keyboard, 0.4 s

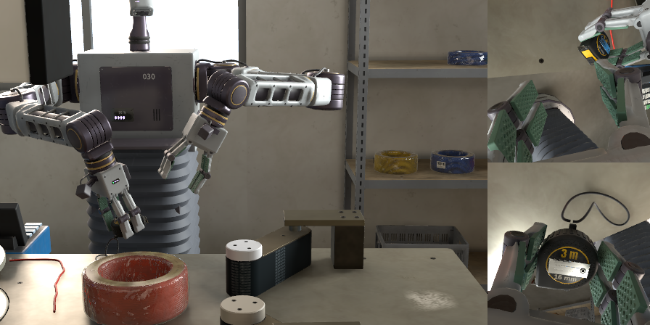R -273 481 1549, 25 95 20, -63 0 78, 62. L -149 390 1604, -48 86 -13, -82 -50 -27, 70. Camera 576, 0 22 98, 100 1 0

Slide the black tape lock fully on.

R> a1 r5 i5 e14 l2 x10 L> a40 f7 s3 k1 q6 j9
